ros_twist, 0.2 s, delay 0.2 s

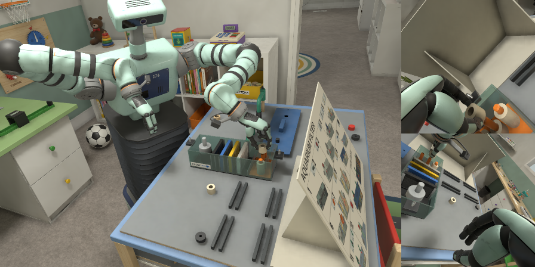R 460 -133 920, 0 0 -100, 100 0 0, 17, tips 12 24 105, 20 54 105, 5 55 106. L 699 120 858, 17 11 -98, -81 -55 -21, 10, tips 13 -23 104, 13 -54 105, 5 -37 53. Base. Camera 1226 -375 1364, -75 41 -52, 54 84 -11

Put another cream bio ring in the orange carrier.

right_twist: {linear: {x: 0.000, y: 0.000, z: 0.000}, angular: {x: 0.00, y: 0.00, z: 0.00}}
right_gripper: {position: 0.017}
right_thumb: {thumb_x: 0.000, thumb_y: 0.000, thumb_z: 0.000}
right_index: {index_x: 0.000, index_y: 0.000, index_z: 0.000}
right_middle: {middle_x: 0.000, middle_y: 0.000, middle_z: 0.000}
left_twist: {linear: {x: 0.001, y: 0.003, z: -0.060}, angular: {x: -0.01, y: 0.02, z: 0.00}}
left_gripper: {position: 0.000}
left_thumb: {thumb_x: 0.000, thumb_y: 0.000, thumb_z: 0.000}
left_index: {index_x: 0.000, index_y: 0.000, index_z: 0.000}
left_middle: {middle_x: 0.000, middle_y: 0.000, middle_z: 0.000}
cmd_vel: {linear: {x: 0.000, y: 0.000}, angular: {z: 0.00}}
